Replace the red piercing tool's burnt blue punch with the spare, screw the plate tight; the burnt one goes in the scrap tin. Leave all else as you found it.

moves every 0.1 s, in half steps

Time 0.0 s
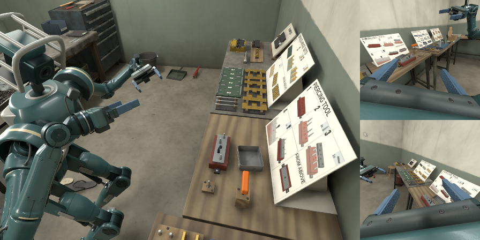C538 R454594398573507568564456437110e389639310 L456633495543508410414533462110e375675558

hold
R500498500 L500496500
R500490500e500490500 L500488500e500490500
R500478500e498476499 L500478500e498478499
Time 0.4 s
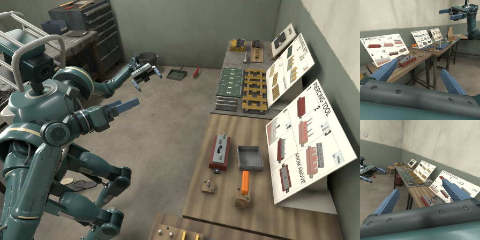C538 R454592398573507568564456437110e389638310 L456631495543508410414533462110e375674558

R500468500e498466499 L500470500e498468499
R500460500e502462501 L500462500e500462500
R500452500e509458502 L500452500e503454502
R500450500e509456502 L500448500e505452504
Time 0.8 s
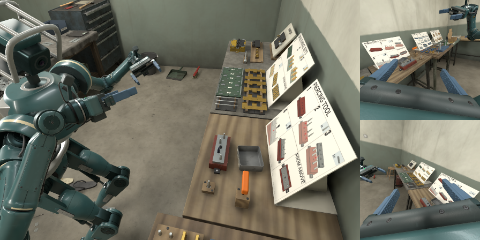C538 R454582398573507568564456437110e390630310 L456622495543508410414533462110e375665559

R500456500e504458501 L500456500e502456501
R500460500e500460500 L500460500e500460500
R500460500e500460500 L500460500e500460500
R500458500e502460501 L500460500e500460500
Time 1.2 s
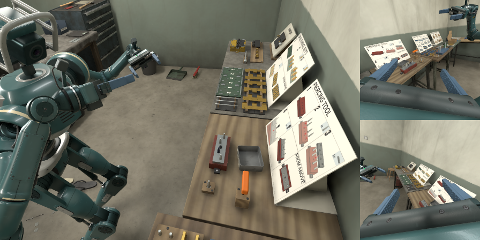C538 R454573398573507568564456437110e390621310 L456613495543508410414533462110e375656559

R500460500e500460500 L500462500e498460499
R500460500e498458499 L500460500e498460499
R500458500e498456499 L500458500e500458500
R500458500e500458500 L500456500e502458501
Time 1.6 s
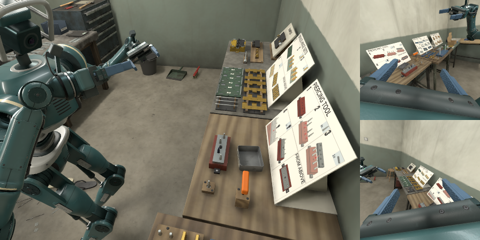C538 R454564398573507568564456437110e390612310 L456603495543508410414533462110e375647559

R500462500e500460500 L500460500e500460500
R500462500e500462500 L500462500e498462499
R500460500e500460500 L500462500e498462499
R500458500e500458500 L500460500e500460500
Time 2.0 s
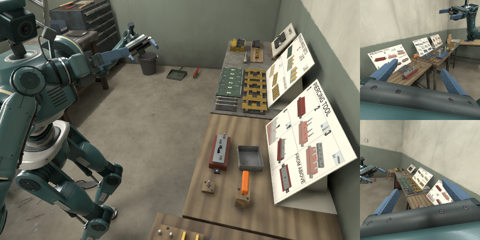C538 R454555398573507568564456437110e390603310 L456595495543508410414533462110e375638559

R500462500e498460499 L500460500e500460500
R500462500e500460500 L500460500e500460500
R500460500e500460500 L500462500e500462500
R500462500e500462500 L500462500e500462500
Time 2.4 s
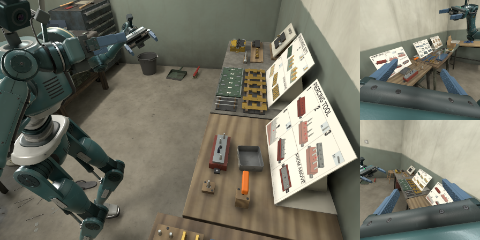C538 R455546398573507568564456437110e390594310 L456586495543508410414533462110e375629559

R500466500e496464499 L500466500e497464498
R500474500e488464496 L500474500e494468495
R500484500e490476497 L500486500e495482496
hold
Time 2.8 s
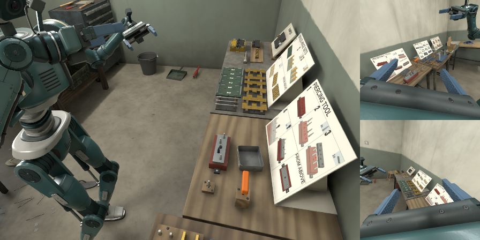C538 R454542398573507568564456437110e388587310 L456581495543508410414533462110e375623558

hold
hold
hold
hold
R500500500 L500498500 B501500499
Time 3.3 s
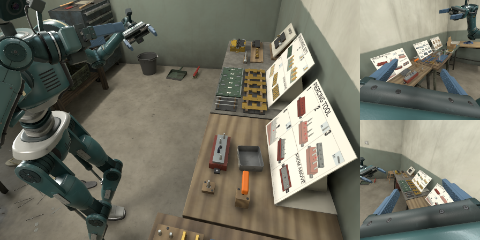C538 R454541398573507568564456437110e389587310 L456581495543508410414533462110e375623558

B508501495
B520503489
B533504482
B543506476
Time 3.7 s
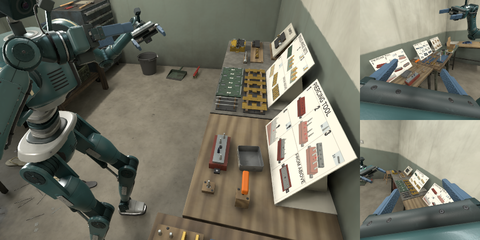C538 R463541395576507565561456434110e392587310 L468581492539508408412533465110e386623559

B552507471
B558507467
B562507465
B563507465
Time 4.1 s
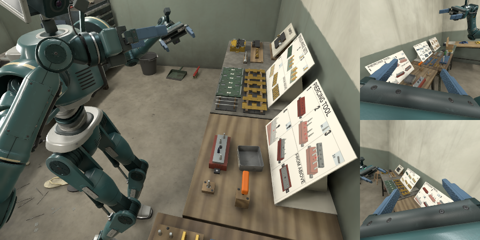C538 R484542387582507557554456428110e404587309 L499581482530508405409533475110e423623557

B561507466
B556506468
B550506472
B542505476
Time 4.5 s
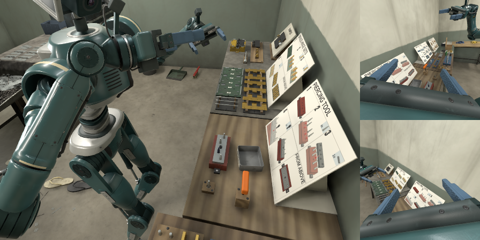C538 R503542377587507549547456423110e417587307 L527581471520508402407533483110e460623552

B531504482
B519503489
B508501496
hold
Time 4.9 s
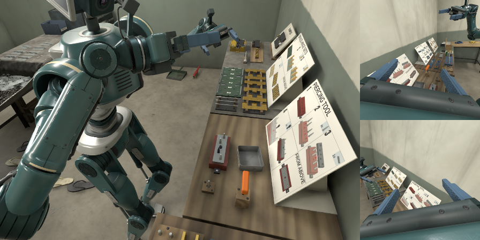C538 R508542374588507547545456422110e421587306 L535581467518508402407533486110e474623549

hold
hold
hold
hold
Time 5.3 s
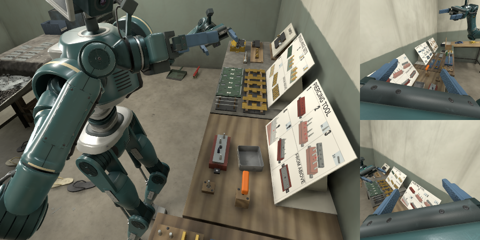C538 R508541374588507547545456422110e421587306 L535581467518508402407533486110e473623549

hold
R510524497502502514494 L500526503510504503460
R522554494505504529500 L503558505522506507460
R533582493509506543500 L507588508533510510460
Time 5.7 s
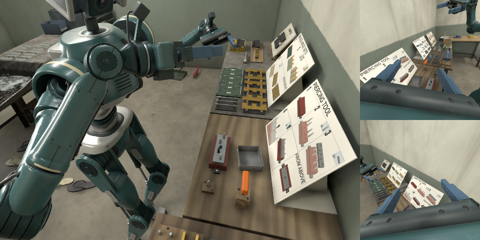C538 R511549373587519545549465420104e423587306 L535590467514520403405531493090e473621551

R537600491511508554500 L507608511541512512467
R541608489509512560500 L507616513547512514500
R541610489507516559500 L508618516547512514500
R540610488506520558500 L508616516547512514500
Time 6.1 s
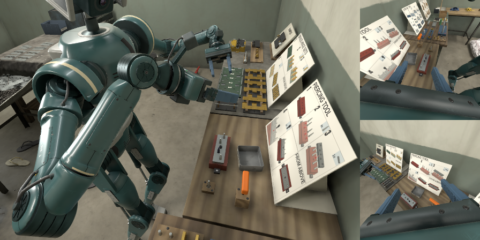C538 R520574371575552540550494414104e433589308 L537615471501552415403520511062e476613555

R538608487504524556500 L505614517547512514500
R538606487504526556500 L505614517547512514500
R537606486502528555500 L503610515544510512500
R537604486496530553500 L501586511537508508500
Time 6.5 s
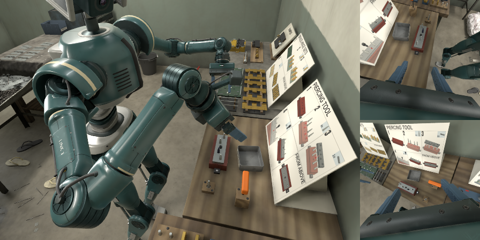C538 R529598368553580529530514406104e446592313 L537640474488577437403504524062e483612552

R534604486495532552500 L498560506526506505500
R535602484493536551500 L500530503513502503500
R535602484490536548500 L500508500504500501500
R537600486487536546500
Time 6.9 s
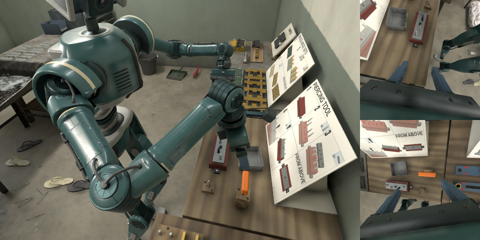C538 R536621365524596513498514401104e461595321 L537645475485582445403500526062e486613549

R534598486484536543500
R530590488484532536500 L500500500
R522582492487524526500
R512562494493512512500
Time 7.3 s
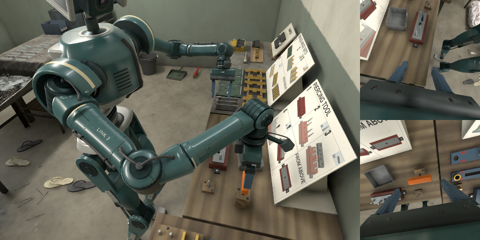C538 R542640363500600500475500403104e473597333 L537645475485582445403500526062e486613549

R504540498
R500518500
hold
R501500498500502500500
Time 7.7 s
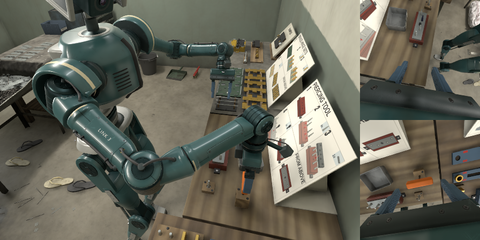C538 R542644363500600500474500403104e473599334 L537645475485582445403500526062e486613549

hold
hold
R499514502
R499532504500500500490
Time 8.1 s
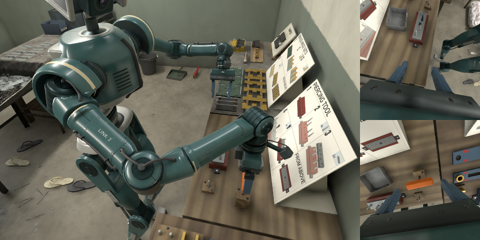C538 R542646363500600500474500404104e473600334 L537645475485582445403500526062e486613549

R498548503
R499554502
R499544502
R502526501
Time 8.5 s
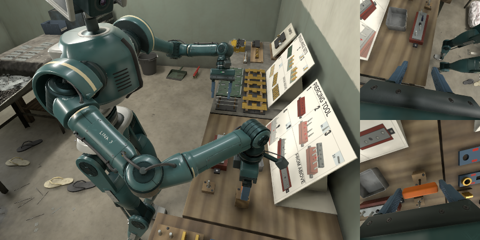C538 R542655363499600500474500404094e472604335 L537645475485582445403500526062e486613549

R500512500
hold
hold
R500498500501500498471
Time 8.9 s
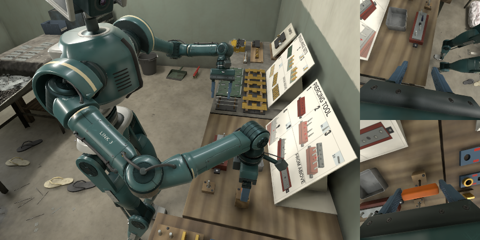C538 R542657363500600500474500404094e472604335 L537645475485582445403500526062e486613549

hold
R500500500500500500500
hold
hold
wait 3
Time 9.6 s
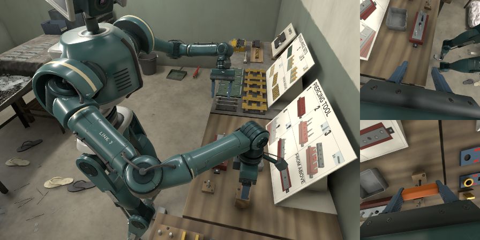C538 R542657363500600500474500404079e472604335 L537645475485582445403500526062e486613549

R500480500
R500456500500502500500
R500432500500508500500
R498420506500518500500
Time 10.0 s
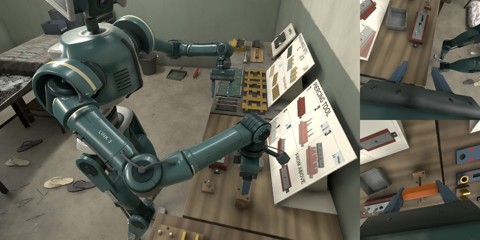C538 R542648363500600500471500404079e473601334 L537645475485582445403500526062e486613549

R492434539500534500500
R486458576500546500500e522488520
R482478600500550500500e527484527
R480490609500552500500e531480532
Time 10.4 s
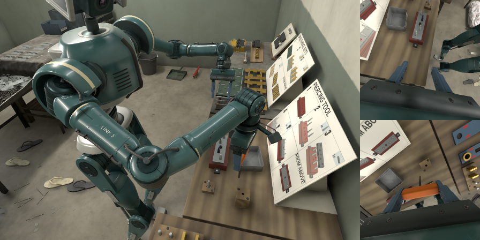C538 R539637377501600500443500418079e477597337 L537645475485582445403500526062e486613549

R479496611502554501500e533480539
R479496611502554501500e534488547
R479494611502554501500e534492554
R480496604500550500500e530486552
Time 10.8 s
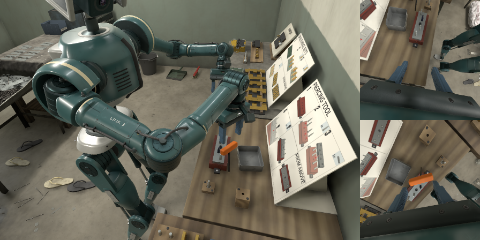C538 R534636402500600500415500447065e484594348 L537645475485582445403500526062e486613549

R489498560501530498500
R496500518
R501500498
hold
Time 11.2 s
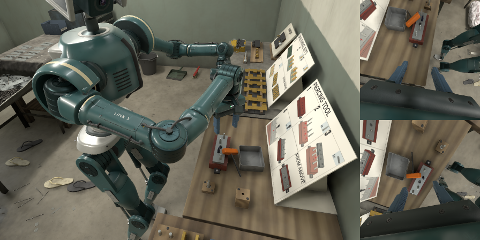C538 R533636410500600500409500459065e487593352 L537645474485582445403500526062e486613549

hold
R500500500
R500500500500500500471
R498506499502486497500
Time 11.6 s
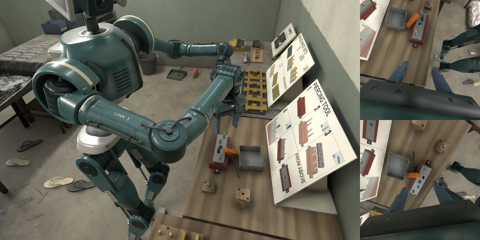C538 R533636410500600500409500459060e487593352 L537645475485582445403500526062e486613549

R500514497507468491500
R499524494512450484500
R498530493513434480500
R495532493513428474500
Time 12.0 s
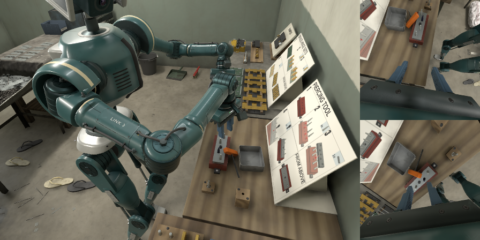C538 R533640409510599510430514430036e482596345 L537645475485582445403500526062e486613549

R495532493512426471500
R496530492509426469500
R498530493507428465500
R498534496504436465500
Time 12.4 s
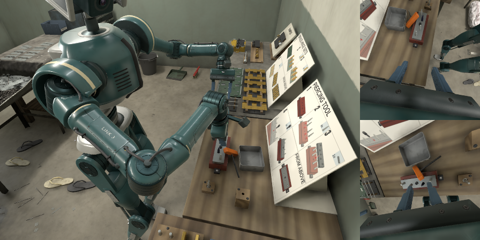C538 R532647407524594526483530406036e472601334 L537645475485582445403500526062e486613549

R500538500501446470500
R507544508500466480500
R515548517500486490500
R515544517500496497500
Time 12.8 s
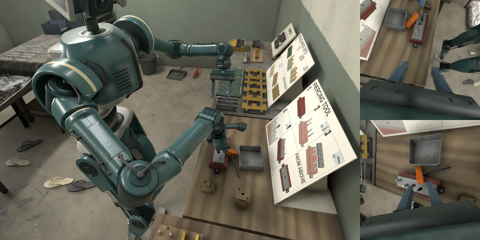C538 R534657409530589534514531406036e469606333 L537645475485582445403500526062e486613549

R511532511
R506518505
hold
hold
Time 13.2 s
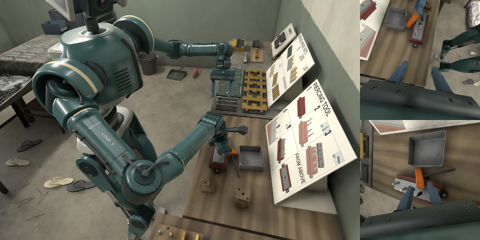C538 R535662410530589534514531406036e469608335 L537645475485582445403500526062e486613549

R505510504
R508520506
R510528510501500498500
R510528510
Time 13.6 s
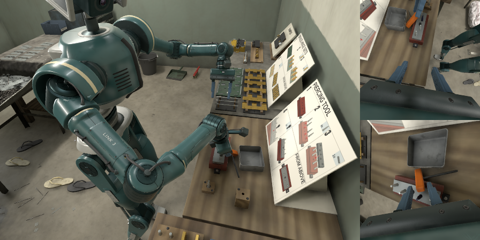C538 R537665412530589534514531406036e470610337 L537645475485582445403500526062e486613549

R508520509
R505512504
R502506501
hold
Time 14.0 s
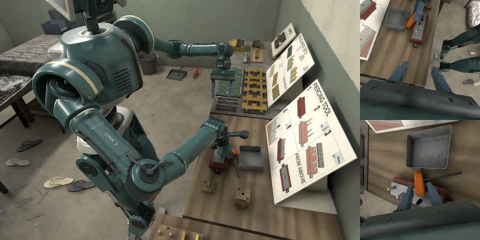C538 R538669413531589534514531406036e470612339 L537645475485582445403500526062e486613549

hold
R502500501498500499477
hold
R500500500
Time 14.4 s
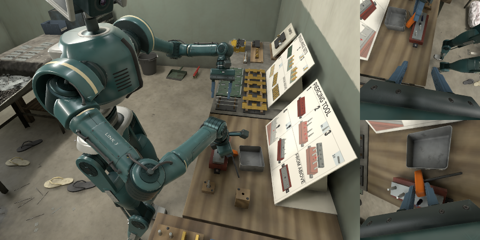C538 R538669413531589534514531406022e471612339 L537645475485582445403500526062e486613549

hold
hold
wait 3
R497482500
R493462502
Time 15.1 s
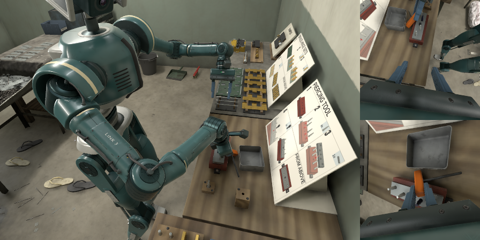C538 R538668413531589534514531406021e471611339 L537645475485582445403500526062e486613549

R492442501503502500500
R488432499508502499500
R492436491524502496500e475482460
R498442483539506492500
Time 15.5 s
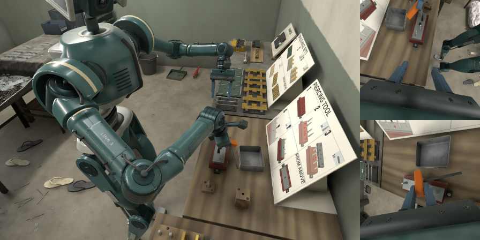C538 R536655413532587538514536408021e468607333 L537645475485582445403500526062e486613549

R501446476546510490500
R502448471550512488500
R503452467552516485500
R504456462551522487500
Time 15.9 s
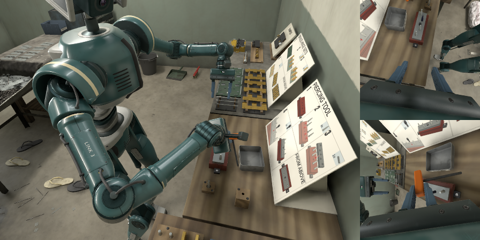C538 R536642406545562565511568428021e453610323 L537645475485582445403500526062e486613549

R503464457548526487500
R504472452545530487500
R504480447543532491500
R503482444543534491500
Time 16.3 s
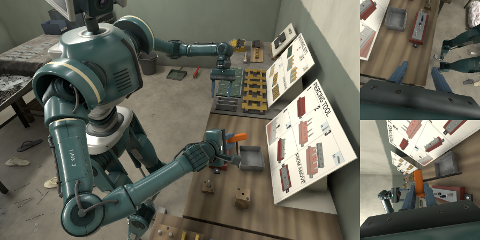C538 R537636397562536570505587450021e438614318 L537645475485582445403500526062e486613549

R504484442539538490500
R505484438536540490500
R504482437535542492500
R505486432533544493500
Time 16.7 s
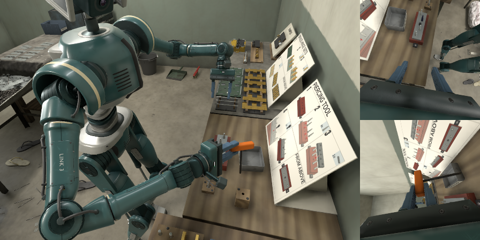C538 R538632382585510552501598480021e427615316 L537645475485582445403500526062e486613549

R504486427528546494500
R502494430522546497500
R500506444516536500500
R500520464510524500500
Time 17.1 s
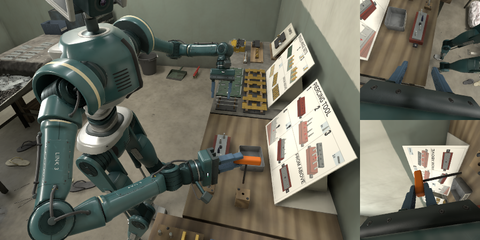C538 R538631367597501524500600497021e423613315 L537645475485582445403500526062e486613549

R501524483506512499500
R501520496
R500512500
hold
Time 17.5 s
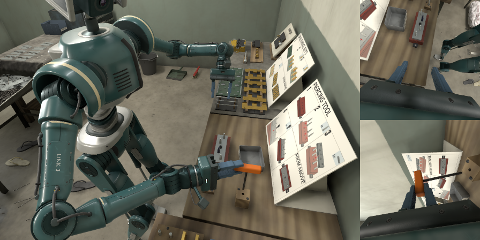C538 R538635365598500519500600500021e422616316 L537645475485582445403500526062e486613549

hold
hold
R500506500
R501514498
R501520498
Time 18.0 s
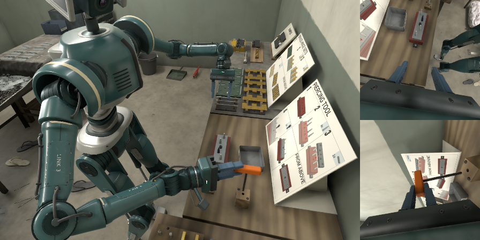C538 R538637365598500519500600500021e422617317 L537645475485582445403500526062e486613549

R502520497
R501518498
R500514500
R500510500
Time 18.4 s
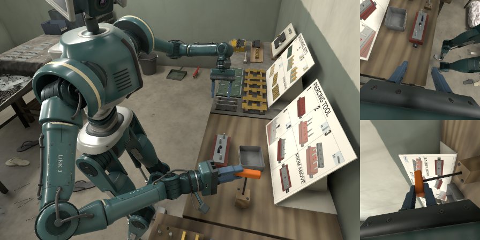C538 R538641364598500519500600500021e422619318 L537645475485582445403500526062e486613549

R500508500
hold
hold
hold
R500506500
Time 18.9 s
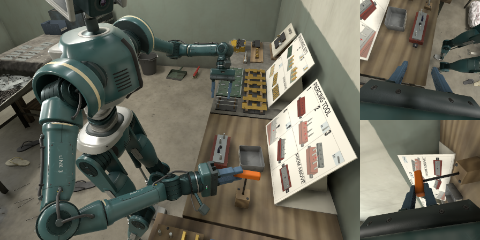C538 R538642364598500519500600500021e422619318 L537645475485582445403500526062e486613549

R500516500
R500524500
R500530500
R500530500
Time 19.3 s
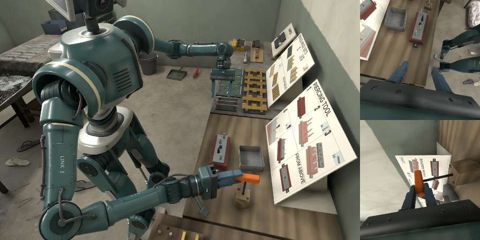C538 R538647364598500519500600500021e422621320 L537645475485582445403500526062e486613549

R499526502
R500520500
R500514500500500500521
hold
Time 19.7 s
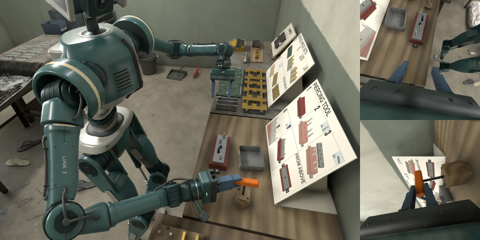C538 R538652364598500519500600500026e423623321 L537645475485582445403500526062e486613549

hold
hold
R498500499
R487500497
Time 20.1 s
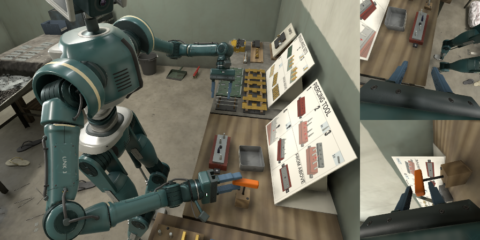C538 R538652364598500519500600500042e423623321 L537645475485582445403500526062e486613549

R471498495
R456496491502498501500e473470479
R451492492505494507540
R464478497511484519540
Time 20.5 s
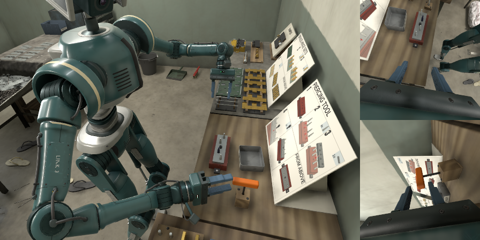C538 R530651363598502521498600502045e417617317 L537645475485582445403500526062e486613549

R482468504515474530540
R493468505511474531540
R499474504505480532540
R501476506504482531532
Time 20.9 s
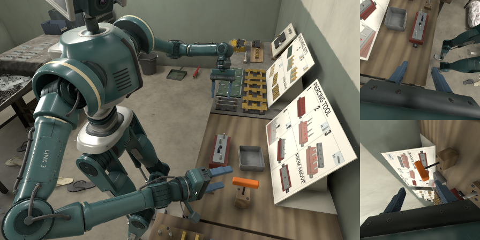C538 R527644364590522538474596507081e416605311 L537645475485582445403500526062e486613549

R498476509503482525500
R499482507501488518500
R502490501498494516500
R501492498497496513500
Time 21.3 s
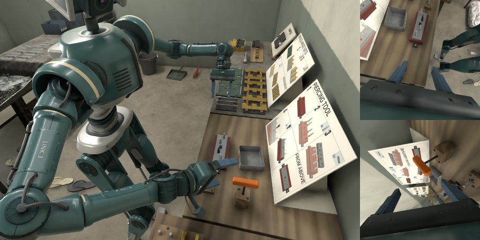C538 R527640365582535546458591505104e422591307 L537645475485582445403500526062e486613549

R501492498497496513500
R500494500497496513500
R500492500497496513500
R500492500497496513500
